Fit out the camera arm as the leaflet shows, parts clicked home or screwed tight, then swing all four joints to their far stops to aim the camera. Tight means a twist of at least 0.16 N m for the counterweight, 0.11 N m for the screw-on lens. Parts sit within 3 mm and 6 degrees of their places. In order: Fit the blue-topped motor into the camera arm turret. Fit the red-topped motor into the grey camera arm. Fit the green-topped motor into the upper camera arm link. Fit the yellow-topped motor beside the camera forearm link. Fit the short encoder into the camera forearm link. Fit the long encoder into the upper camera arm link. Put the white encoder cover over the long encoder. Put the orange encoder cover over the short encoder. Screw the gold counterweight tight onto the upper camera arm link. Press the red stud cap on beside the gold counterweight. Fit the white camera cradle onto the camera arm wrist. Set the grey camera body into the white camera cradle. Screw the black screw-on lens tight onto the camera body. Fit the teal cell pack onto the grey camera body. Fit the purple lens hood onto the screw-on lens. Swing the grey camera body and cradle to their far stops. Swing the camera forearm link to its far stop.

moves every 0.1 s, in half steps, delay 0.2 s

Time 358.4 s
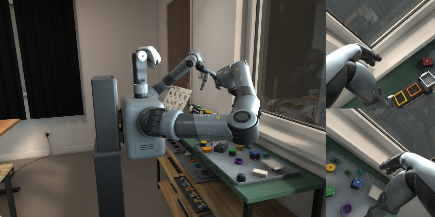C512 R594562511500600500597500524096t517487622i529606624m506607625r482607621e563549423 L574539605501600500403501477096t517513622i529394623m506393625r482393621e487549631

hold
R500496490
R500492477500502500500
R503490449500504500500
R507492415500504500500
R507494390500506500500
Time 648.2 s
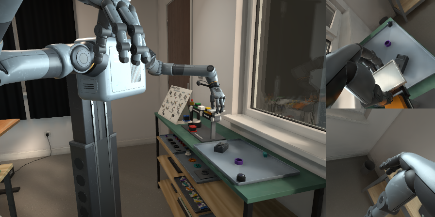C512 R480493354500600500576500435096t517487622i529606623m506607625r482607621e393498384 L580570584500600500472500596051t516488624i527420625m506420624r487458556e490508617

L502488499
L502472499
L502462499
L500462500
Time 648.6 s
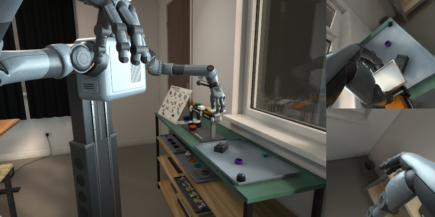C512 R480493354500600500576500435096t517487622i529606623m506607625r482607621e393498384 L580569584500600500472500596051t516488624i527420625m506420624r487458556e490508617

R500500500 L498476501
hold
hold
hold
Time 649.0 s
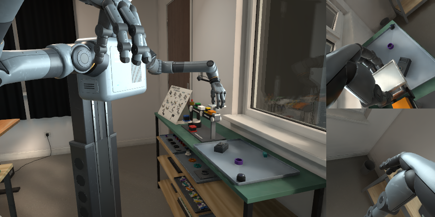C512 R480493354500600500576500435096t517487622i529606623m506607625r482607621e393498384 L580562584500600500472500596051t516488624i527420625m506420624r487458556e489506617

hold
L500510500e500496500
R497500500 L499520498e504500499
L500526500e502502499
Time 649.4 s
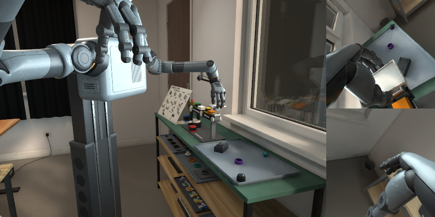C512 R481493354500600500576500435096t517487622i529606623m506607625r482607621e393498384 L580563584500600500472500596051t516488624i527420625m506420624r487458556e489506617

L502526499
L502522499
L500520500
L498518501
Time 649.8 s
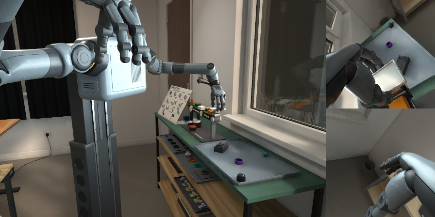C512 R480493354500600500576500435096t517487622i529606623m506607625r482607621e393498384 L581568584500600500472500596051t516488624i527420625m506420624r487458556e490507617

R500500500 L500522500
L504520499
hold
Li500505500m500504500r500499500
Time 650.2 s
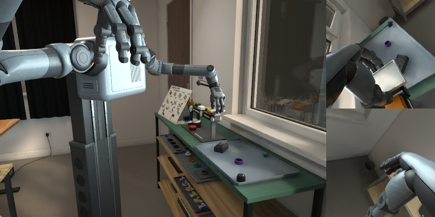C512 R480493354500600500576500435096t517487622i529606623m506607625r482607621e393498384 L580570584500600500472500596051t516488624i526421625m506420624r487458556e490508617

hold
L503508500
L503494500
L503476498
L503464498
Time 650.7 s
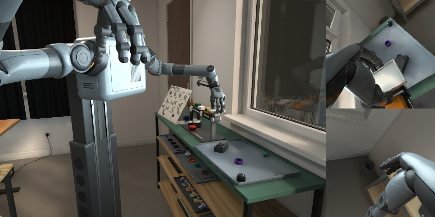C512 R480493354500600500576500435096t517487622i529606623m506607625r482607621e393498384 L580570584500600501472500596051t517488624i526421625m506420624r486457556e490508617

L502462499
R499500498 L496476501
L497490500
hold
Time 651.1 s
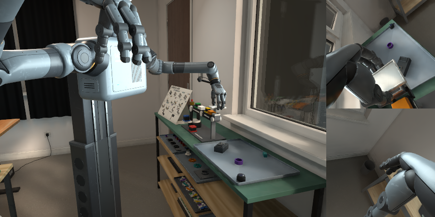C512 R480493354500600500576500435096t517487622i529606623m506607625r482607621e393498384 L581564584500600500472500596051t516488624i527420625m506420625r486457556e490507617

hold
L501500502
hold
L498498501
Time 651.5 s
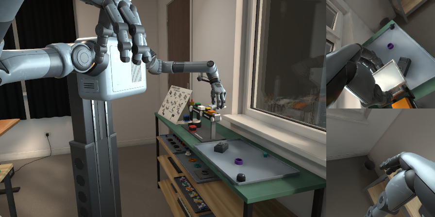C512 R480493354500600500576500435096t517487622i529606623m506607625r482607621e393498384 L581563584500600500472500596051t516488624i527420625m506420625r486457556e490506617

hold
hold
hold
L501510502
L500520500e503498500
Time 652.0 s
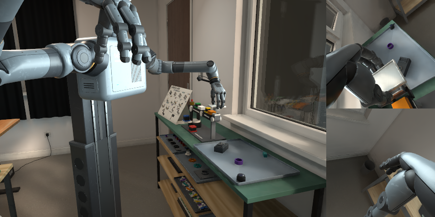C512 R480493354500600500576500435096t517487622i529606623m506607625r482607621e393498384 L580563584500600500472500596051t516488624i527420625m506420625r486457556e489506617

L500526500
L502524499500500497500
L502522499
L500518500
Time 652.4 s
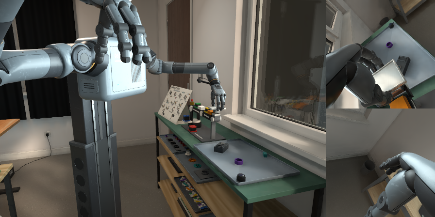C512 R480493354500600500576500435096t517487622i529606623m506607625r482607621e393498384 L581567584500600500472500596051t516488624i527420625m506420625r486457556e490506617

L499522498
R502502499 L502524499
L504516499t502486498i500508499m500507499
R503500500 Lt502489498i500509499m500507499
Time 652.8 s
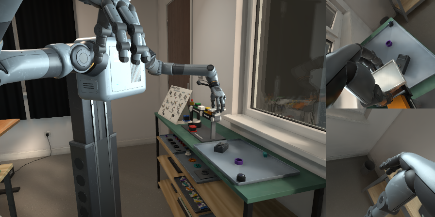C512 R480493354500600500576500435096t517487622i529606623m506607625r482607621e393498384 L580570584501600501472500596047t516485624i526422625m506422624r486457556e490508617

Lt501489498
Lt500488498
L501500502m500505499
L500486503i500506499
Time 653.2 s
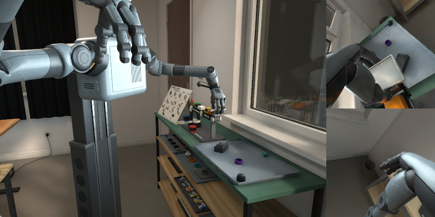C512 R480493354500600500576500435096t517487622i529606623m506607625r482607621e393498384 L581572584501600500472500596041t517482623i526425624m506425624r486457556e490508617

L498470501
L500460500
R500500500 L499462498
L499476498
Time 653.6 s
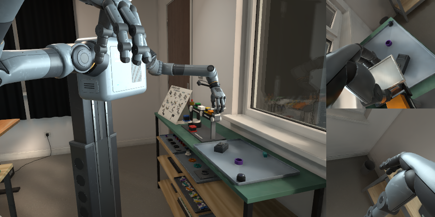C512 R480493354500600500576500435096t517487622i529606623m506607625r482607621e393498384 L581569584501600500472500596041t516482623i526426624m506425624r486457556e490508617

hold
hold
hold
hold
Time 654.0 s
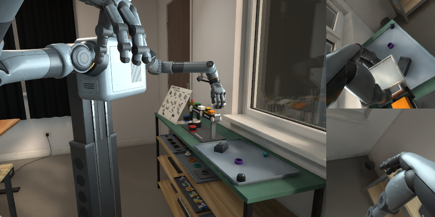C512 R480493354500600500576500435096t517487622i529606623m506607625r482607621e393498384 L581564584501600501472500596041t516482623i526426624m506425624r486457556e489507617

hold
R499500498
L502500499
hold
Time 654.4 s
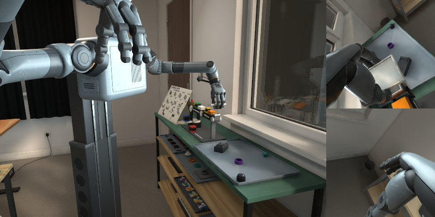C512 R480493354500600500576500435096t517487622i529606623m506607625r482607621e393498384 L581564584501600500472500596041t516482623i526426624m506425624r486457556e489507617

L500500500
hold
hold
L502496493500496500500
L508498481500492500500e504490502
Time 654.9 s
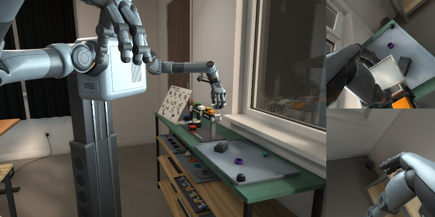C512 R480493354500600500576500435096t517487622i529606623m506607625r482607621e393498384 L581564584501600500472500596041t516482623i526426624m506425624r486457556e489507617

L519510459500482500500
L528524439500470500500
L540536419500460500500
L548544406499454498500
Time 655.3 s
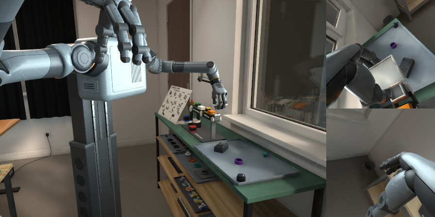C512 R480493354500600500576500435096t517487622i529606623m506607625r482607621e393498384 L583564580501600501466500594041t516482623i526426624m506425624r486457556e490505617

L548546400500452497500
L547546399500450497500
L547546399499450498500e562532471
L548546397498450497500e550588457
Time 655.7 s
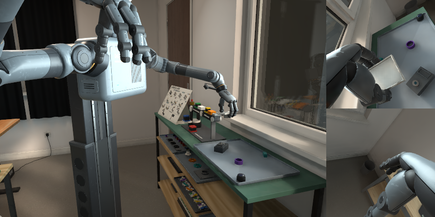C512 R480493354500600500576500435096t517487622i529606623m506607625r482607621e393498384 L592573561499600501437498578041t516482623i526426624m506425624r486457556e500503615

L550546396498450494500
L552546395499450496500
L552546395499450496500
R499500498 L550544393499452496500
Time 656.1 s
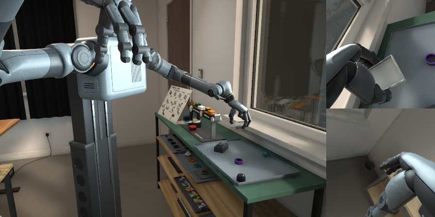C512 R480493354500600500576500435096t517487622i529606623m506607625r482607621e393498384 L603583540499600501413499550041t516482623i526426624m506425624r486457556e512517606

L549546392500452497500
L549546394500450497500
L548546397500450497500
L548544400500452497500
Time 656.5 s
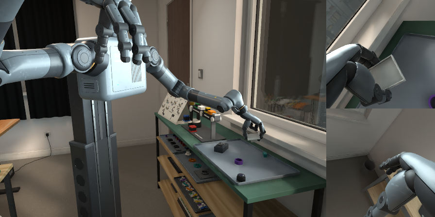C512 R480493354500600500576500435096t517487622i529606623m506607625r482607621e393498384 L613593518499600500401499516041t516482623i526426624m506425624r486457556e521539583

L541538414500460497500e540504374
L530532432502468499500
L517530461502480499500i500505500
L506528482500492497500
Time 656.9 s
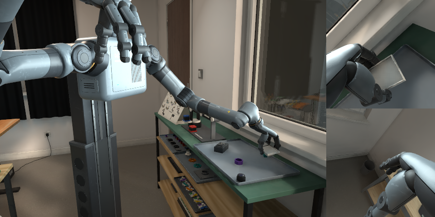C512 R480493354500600500576500435096t517487622i529606623m506607625r482607621e393498384 L623603498499600500402499482041t516482623i526426624m506425624r486457556e530546554

L500518497
hold
hold
L500500500
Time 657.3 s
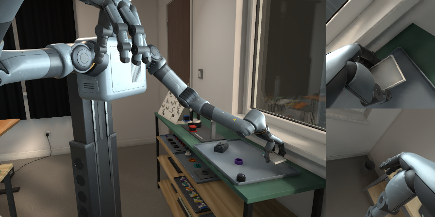C512 R480493354500600500576500435096t517487622i529606623m506607625r482607621e393498384 L625608492500600500404500473041t516482623i526425625m506425624r486457556e532545544

L500502500
R500500500 L500510500
L500518500
L500522500
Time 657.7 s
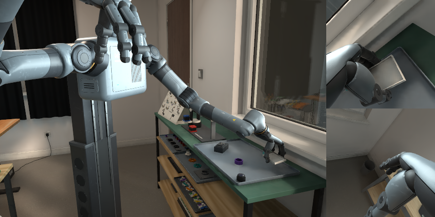C512 R480493354500600500576500435096t517487622i529606623m506607625r482607621e393498384 L625609492500600500404500473041t516482623i526425625m506425624r486457556e532545544

L500522500
L500522500
L500518500
L500510500
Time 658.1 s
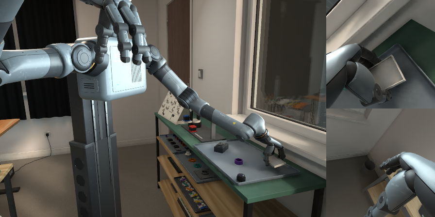C512 R480493354500600500576500435096t517487622i529606623m506607625r482607621e393498384 L626613492500600500404500474041t516482623i526425625m506425624r486457556e532545542

hold
hold
hold
hold
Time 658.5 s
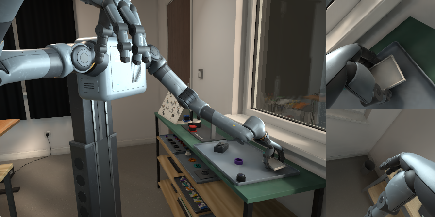C512 R480493354500600500576500435096t517487622i529606623m506607625r482607621e393498384 L626616492500600500404500473041t516482623i526425625m506425624r486457556e532545540

L500502500
hold
L498502501
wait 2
Lt500491499i501504499m500504499
L500500500t500497500i500502500m500501500
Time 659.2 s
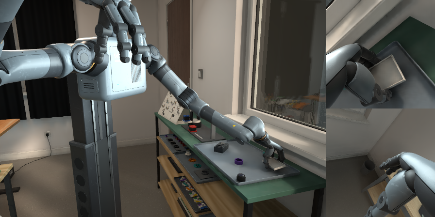C512 R480493354500600500576500435096t517487622i529606623m506607625r482607621e393498384 L625616492500600500404500474041t516482623i526425625m506425624r486457556e532545541

Lt500501500i500499500m500499500
Lt500501500i500498500m500499500
Lt500502500i500498500m500498500
Lt500502500i500498500m500497500
L500498500t500506500i501494500m500494500r500501502
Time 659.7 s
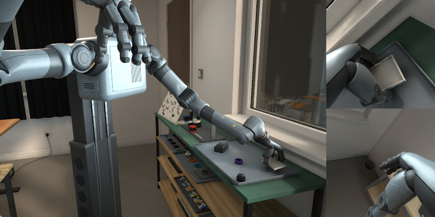C512 R480493354500600500576500435096t517487622i529606623m506607625r482607621e393498384 L625616492500600500404500473044t516484623i526423625m506423624r486457556e532545541

Lt501510500i501489500m500489500r500501505
Lt501511500i501488500m500489500r500503507
Lr500502507
Lm500496500r500501505
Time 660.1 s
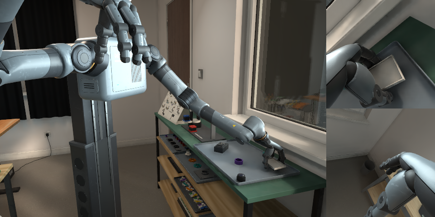C512 R480493354500600500576500435096t517487622i529606623m506607625r482607621e393498384 L625616492500600500404500473055t516489623i527417625m506417624r487458558e532545541

Lt500502500r500500503
L503500500500504500500r500500502
L510498500500514500500
L513494500500518500500
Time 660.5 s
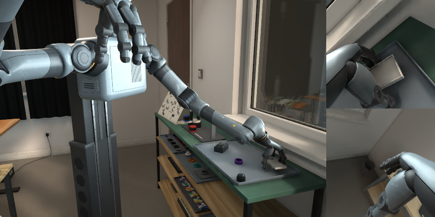C512 R480493354500600500576500435096t517487622i529606623m506607625r482607621e393498384 L625615492500600500404500473071t517497623i528409625m506409624r487460565e532545541

L507486499500512500500
L502482499
hold
hold
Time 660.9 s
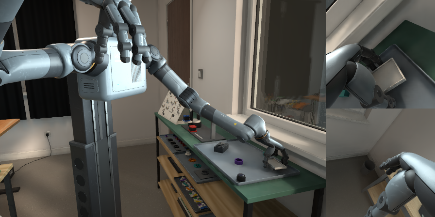C512 R480493354500600500576500435096t517487622i529606623m506607625r482607621e393498384 L627614492500600500401501483072t517498623i528409625m506409624r487460567e533544542

hold
hold
Lt500495500i500505500m500505500
L499500498t500489500i499511500m500510500
Lt500487500i499512500m500512500
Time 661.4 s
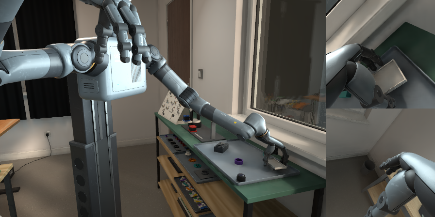C512 R480493354500600500576500435096t517487622i529606623m506607625r482607621e393498384 L627613492500600500401500483072t517498623i528409625m506409624r487460567e533544543

Lt500488500i499512500m500512500
Lt500494500i500502500m500507500
Lt500496500i500501500m500500499r500500499
Lt501490499i500502500m500501499r500500497
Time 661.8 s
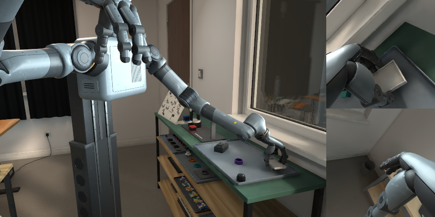C512 R480493354500600500576500435096t517487622i529606623m506607625r482607621e393498384 L627613492500600500401500483052t517489624i527420625m506419625r487460567e532544543

L500498500t501487499i500505500m500504499
L500480503r500500497
L496458508500504500500t501487499i499509499m500508499r500500497
L485444532500514500500r500500497
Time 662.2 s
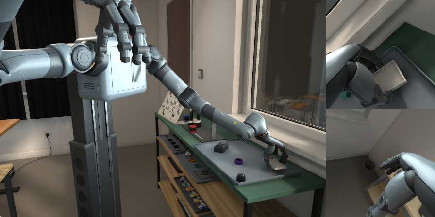C512 R480493354500600500576500435096t517487622i529606623m506607625r482607621e393498384 L627612492500600500401500483052t517487624i527419625m506419624r487460564e533544543

L469438561501526502500r500500497e482500609
L458438585500538503500r500500497e472488638
L449442600498544501500e461472646
L447446606498548501500t501486498r500499498
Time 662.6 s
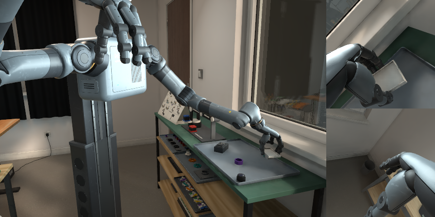C512 R480493354500600500576500435096t517487622i529606623m506607625r482607621e393498384 L623600500501600500400501497051t517488624i527420625m506420625r487460560e531545557

L445448608500548503500
L444448606501548502500
L444448603501550502500r500499499
L446448605500550503500
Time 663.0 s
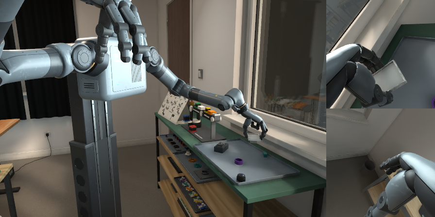C512 R480493354500600500576500435096t517487622i529606623m506607625r482607621e393498384 L612589523501600500405501531051t517487623i527420625m506420625r487459558e521536587

L447448606500548503500
L447448606500548503500r500499499e458362559
L447450604500548503500e446410541
R499500498 L447448604500548503500e436470528
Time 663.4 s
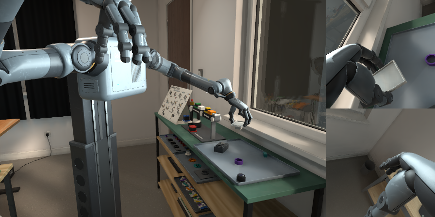C512 R480493354500600500576500435096t517487622i529606623m506607625r482607621e393498384 L600578546501600501422500562051t517487623i527420625m506420625r487458557e511510609

L448446605500548503500
R501500502 L448446608500548503500
L451450606500546503500
L460460588500538503500
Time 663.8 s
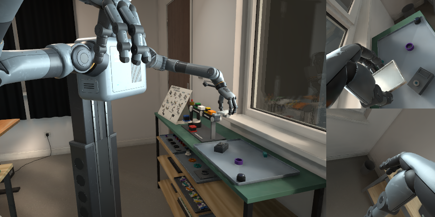C512 R480493354500600500576500435096t517487622i529606623m506607625r482607621e393498384 L589567568501600500449501586051t517487623i527420625m506420625r486457557e497501617

L472474564500528503500
L483498537502516503500
L492516516501508502500e503496500
L498516507501502502500
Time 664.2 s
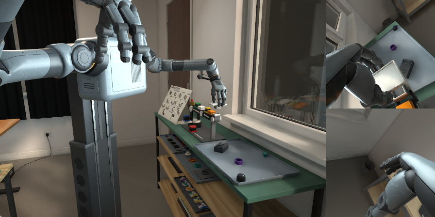C512 R480493354500600500576500435096t517487622i529606623m506607625r482607621e393498384 L581559584501600499472501596051t517488623i527420625m506420625r486457557e489504618

hold
hold
hold
hold
hold
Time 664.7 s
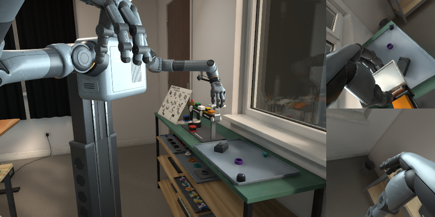C512 R480493354500600500576500435096t517487622i529606623m506607625r482607621e393498384 L580562585500600500474500596051t517487623i527420625m506420625r486457557e490503618

L500498500
L502498499
hold
L500498500
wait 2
